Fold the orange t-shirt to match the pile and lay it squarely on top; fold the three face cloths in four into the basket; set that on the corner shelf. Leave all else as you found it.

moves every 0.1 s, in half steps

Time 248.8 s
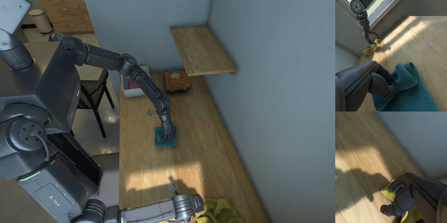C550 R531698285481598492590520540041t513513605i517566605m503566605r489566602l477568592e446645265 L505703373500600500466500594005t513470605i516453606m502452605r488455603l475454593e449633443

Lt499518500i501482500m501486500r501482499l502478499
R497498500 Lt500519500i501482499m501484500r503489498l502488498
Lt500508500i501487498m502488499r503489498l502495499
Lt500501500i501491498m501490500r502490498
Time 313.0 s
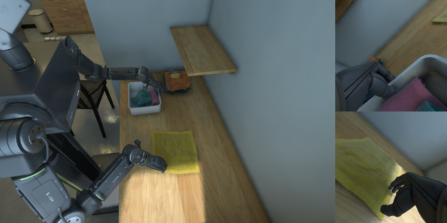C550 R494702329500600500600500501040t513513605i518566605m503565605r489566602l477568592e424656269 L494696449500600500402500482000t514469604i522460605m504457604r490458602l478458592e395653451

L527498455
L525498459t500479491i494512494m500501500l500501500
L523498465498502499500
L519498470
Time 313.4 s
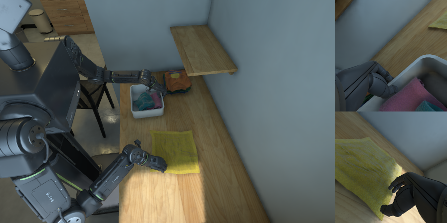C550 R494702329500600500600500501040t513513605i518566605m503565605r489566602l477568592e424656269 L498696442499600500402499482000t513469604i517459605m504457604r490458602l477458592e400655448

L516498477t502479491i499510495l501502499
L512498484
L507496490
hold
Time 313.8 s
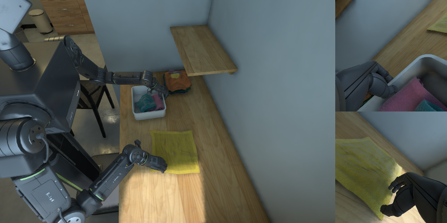C550 R494702329500600500600500501040t513513605i518566605m503565605r490566602l477568592e424656268 L500696439500600500401500483000t512468604i516458605m504457604r490458602l477458592e403656446

hold
hold
hold
Lt503480492m500503499l500501500
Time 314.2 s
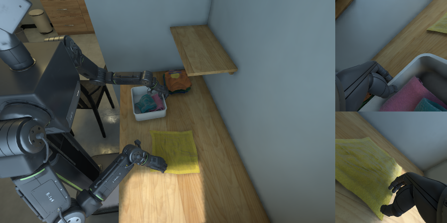C550 R494702329500600500600500501040t513513605i518566605m503565605r489566602l477568592e424656268 L501696439500600499401500483000t512468604i516457605m504457604r490458602l477458592e403656446

L497498500
hold
L497498500
hold
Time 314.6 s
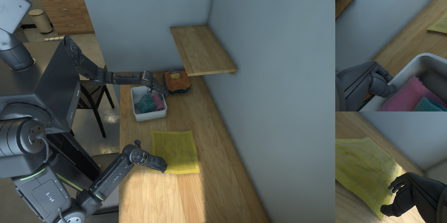C550 R494702329500600500600500501040t513513605i518566605m503565605r490566602l477568592e424656268 L500696439500600499401500483000t512467604i516457605m504457605r490458602l477458592e403656446

hold
Lt502490497i500506498m500502499r500502499
Lt500501500i500501500m500501500r500500501l500499500
Li500499500m500499500r500499500
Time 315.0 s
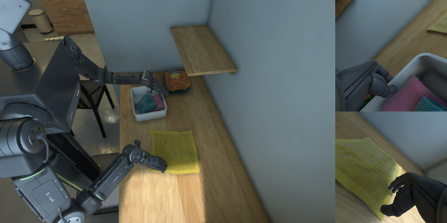C550 R494702329500600500600500501040t513513605i518566605m503565605r490566602l477568592e424656268 L500696439500600499401500483000t512469605i516456606m504456605r490457603l477458592e403656446

Lt500501500i500499500m500498500r500498500l500498500
Lt500501500i500498500m500497500r500497499l500497500
Lt500502500i500497500m500497500r500496500l500497500
Lt500508499i500490499m500491500r500489500l500487500
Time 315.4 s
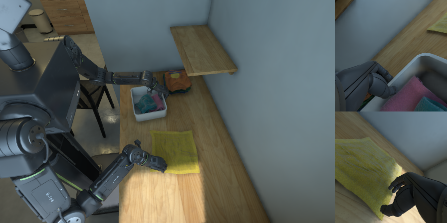C550 R494702329500600500600500501040t513513605i518566605m503565605r490566602l477568592e424656268 L500696439500600499401500483005t512471605i516453606m504453605r490453602l477455592e403656446

Lt500513500i501485500m500486501r500486500l500484500
Lt500516500i501482500m500487500r500483500l500483500
Lt500516500i501483500m500486500r500483500l501484500
Lt500510500m500488500r500489500l500487500
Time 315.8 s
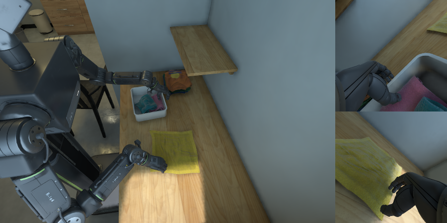C550 R494702329500600500600500501040t513513605i518566605m503565605r490566602l477568592e424656268 L500696439500600499401500483042t512489604i517432606m504436605r490433602l477433592e403656446

Lr500494500
hold
Lt501501500
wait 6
L498496499
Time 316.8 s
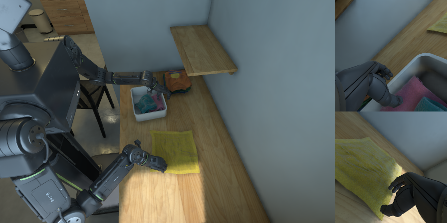C550 R494702329500600500600500501040t513513605i518566605m503565605r489566602l477568592e424656268 L500696439500600499401500483050t513492604i517429605m504430605r490429602l477427592e403656446

L497488500
L497478500
L496470499500498500500
L496464499
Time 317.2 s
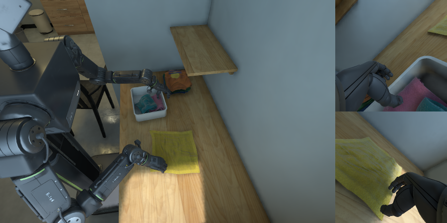C550 R494702329500600500600500501040t513513605i518566605m503565605r490566602l477568592e424656268 L500693439500600499402500483050t513492604i517429605m504430605r490429602l477427592e403656446

L494462498500496500500
L488462496500492500500
L475464494502490501500
L461468492502488501500
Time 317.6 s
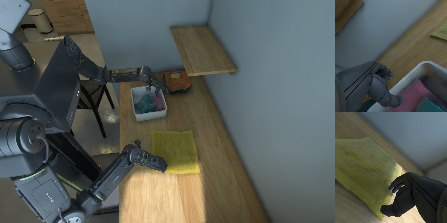C550 R494703329500600500600500501040t513513605i518566605m503565605r489566602l477568592e424656268 L497686439500600500403500478050t513492604i517429605m504430605r490429602l477427592e402656447

L451474492500486500500
L448482490500486500500
L448490490500486500500
L451498489500486500500
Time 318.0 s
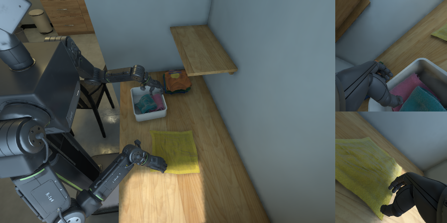C550 R494702329500600500600500501040t513513605i518566605m503565605r490566602l477568592e424656268 L489683437500600500405500470050t513492604i517429605m504430605r490429602l477427592e395656446

L451504489500486500500
L453506491500488500500
L457508491500488500500
L463510493500490500500
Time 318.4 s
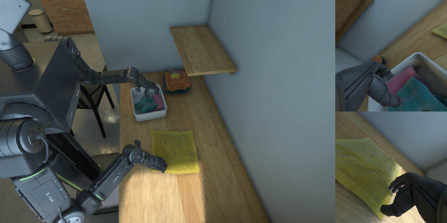C550 R494702329500600500600500501040t513513605i518566605m503565605r489566602l477568592e424656269 L481684436500600500407500462050t513492604i517429605m504430605r490429602l477427592e388657444

L472510495502492501500
L481506496
hold
hold
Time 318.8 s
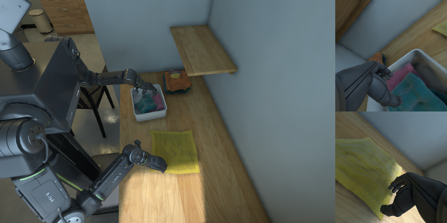C550 R494702329500600500600500501040t513513605i518566605m503565605r490566602l477568592e424656269 L478686436500600500408500460050t513492604i517429605m504430605r490429602l477427592e384657442

hold
L502506501500498500500t500497500i500503500m500503500r500503500l500502500
L508512503t500495500i500505500m500505500r500505500l500504500
L515520503500496500500t500495500m500505500
L519526504t500495500i501505500m500505500r500505500l500503500
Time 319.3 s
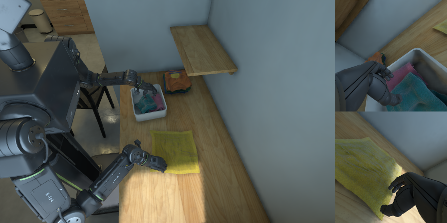C550 R494702329500600500600500501040t513513605i518566605m503565605r490566602l477568592e424656269 L479688436500600500409500459042t513488605i517433605m504434605r490434602l477431592e385658442

L515532503500496500500t500496500i501504500l500504500
L510534503500496500500t500493499i500504499
L504536501t500499500i500501500l500500499
L500538500t500495500i500503500m500502500l500501500
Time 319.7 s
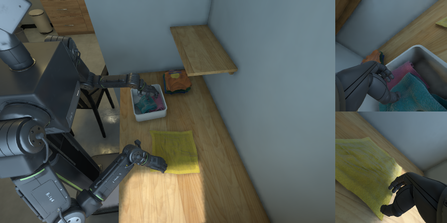C550 R494702329500600500600500501040t513513605i518566605m503565605r490566602l477568592e424656269 L482694437499600500410500457032t513483604i518438605m504437605r490437602l477435592e387659440

L498540499t500501501i500500501m499500500
L498538499t500501500
L498532499i500499500m500499500
L497524500
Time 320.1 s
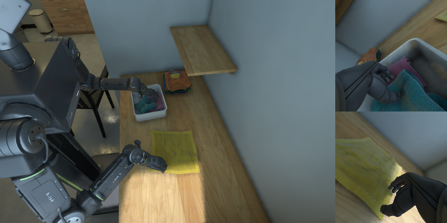C550 R494702329500600500600500501040t513513605i518566605m503565605r489566602l477568592e424656269 L482700436499600500410500457033t513483605i518438606m503437605r490437602l477435592e386660438

L498514499
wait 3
Lt499501500
Li500501500m500501500r500501500l500499500
L497500500t500496500i500505500m500505500r500506500l500504500
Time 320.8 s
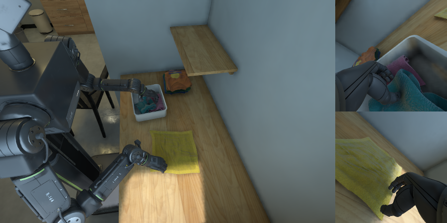C550 R494702329500600500600500501040t513513605i518566605m503565605r490566602l477568592e424656269 L482702436499600500410500457033t512484604i518438605m504437605r490437602l476435592e386660437

L496500499
Lt500496500i500505500m500505500r500506500
L496500499t500496500i500505500m500505500r500506500l500504500
L496500499t500496500i500505500m500505500r500506500l500505500
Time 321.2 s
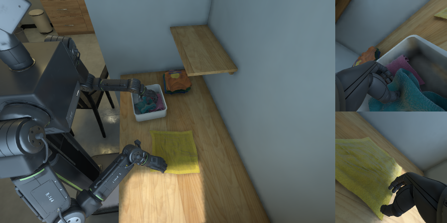C550 R494702329500600500600500501040t513513605i518566605m503565605r489566602l477568592e424656269 L481702436499600500410500457024t513481604i518444605m504444605r490445603l476440592e386660437

Lt500496500i500506500m500505500r500506500l500505500
L497500498t500495500i500506500m500505500r500506500l501506500
L497500498t500495500i500506500m500505500r500506500l501506500
L494500498t500494500i500507500m500506500r500506499l500506500
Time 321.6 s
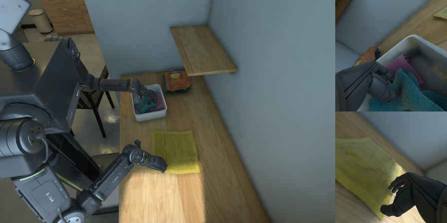C550 R494702329500600500600500501040t513513605i518566605m503565605r490566602l477568592e424656269 L481702436500600500410500457016t513478605i518449606m504450606r490452603l477447592e385660437

L494500498t500493500i500507500m500506500r500506499l500506500
L494500498t500492500i500509499m500506500r500506500l500506500
Lt499495499i500510497m500506499l500506500
L495500497i499507498m500507499r500505500l500506499
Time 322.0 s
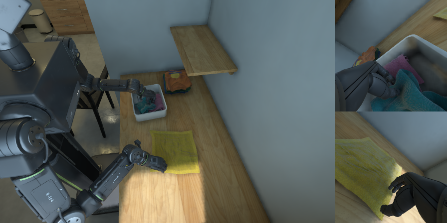C550 R494702329500600500600500501040t513513605i518566605m503565605r489566602l477568592e424656269 L481702436500600500410500457009t513477606i519455606m503455606r490459603l477455592e385660437

Li499504499m500507499l500506499
Lt500483496i499506498m500503498
Lt502470489i498514494m501505496
Lt504459481i498520490m501508494
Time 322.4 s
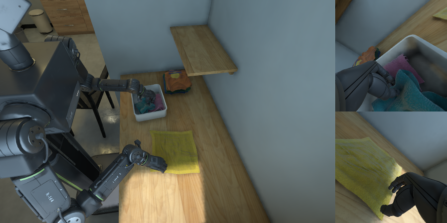C550 R494702329500600500600500501040t513513605i518566605m503565605r489566602l477568592e424656269 L480702436500600500410500457006t513476606i516456606m503458606r490461603l476460591e384660437

Lt505459479i499521489m501510494
hold
hold
L497500500
L497492500
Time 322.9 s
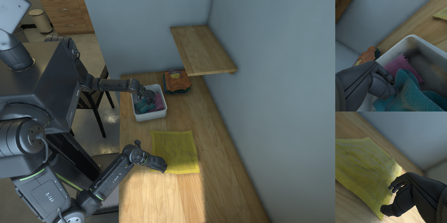C550 R494702329500600500600500501040t513513605i518566605m503565605r490566602l477568592e424656269 L480702436499600500410500457004t513474605i518456606m502458605r490461603l477461591e384660437

L500484500500504500500
L502472501500508500500
L503464502500510500500i497522489
L504460501500512497500
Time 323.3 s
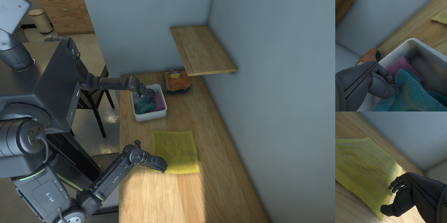C550 R494703329500600500600500501040t513513605i518566605m503565605r490566602l477568592e424656269 L481698436499600500408499460004t513473605i518456606m502458605r490461603l477461591e385659439

L507462500498514499500
L510464503500516500500t504461480
L512466504500516500500m502511495
L517470504500518500500
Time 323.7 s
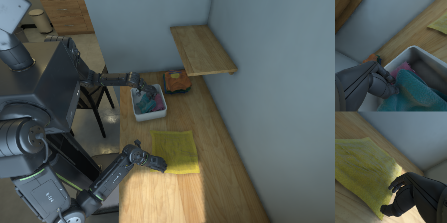C550 R494702329500600500600500501040t513513605i518566605m503565605r490566602l477568592e424656269 L482693436500600500406500467003t514473605i518456606m502458605r490462603l477461591e387657444

L517476504500516500500t504461479
L517482504500514500500m500511494
L513488502500510500500
L507492500
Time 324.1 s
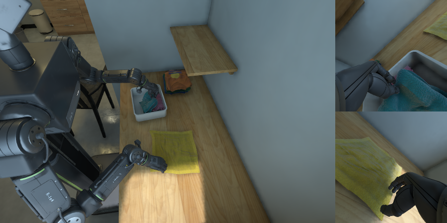C550 R494702329500600500600500501040t513513605i518566605m503565605r489566602l477568592e424656269 L485689437500600500403500476003t514473605i519456606m503458606r490462603l477461591e390655448

Lt504460479m502511494
Li497523488
hold
hold
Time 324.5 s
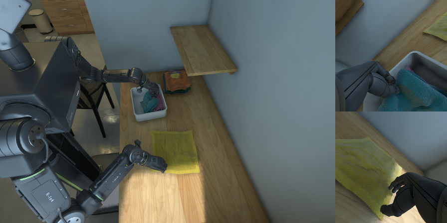C550 R494702329500600500600500501040t513513605i518566605m503565605r490566602l477568592e424656269 L486688437500600500403500478003t514472605i518455606m504458606r490462603l477461591e390655448

hold
L504498498500502497500
L512498497500504497500
L522498494501506496500
L527500490501506496500
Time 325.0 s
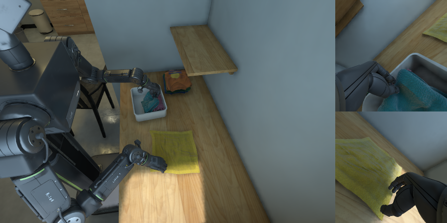C550 R494702329500600500600500501040t513513605i518566605m503565605r489566602l477568592e424656269 L489688436501600500402501480003t514472605i518455606m504458606r490462603l477461591e392655448

L527502490502506494500
L523508489502506494500i497524488
L517518490501504491500
L510530490
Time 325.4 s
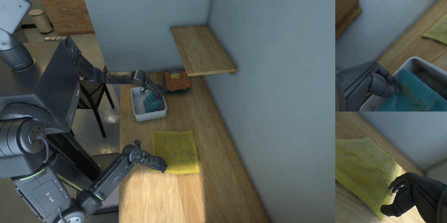C550 R494702329500600500600500501040t513513605i518566605m503565605r489566602l477568592e424656269 L493690435505600501402505483003t515472605i519455606m504457606r490462603l477461591e394656447

L503536492501500496500
L497534493
L493526495m500512493
L492520497
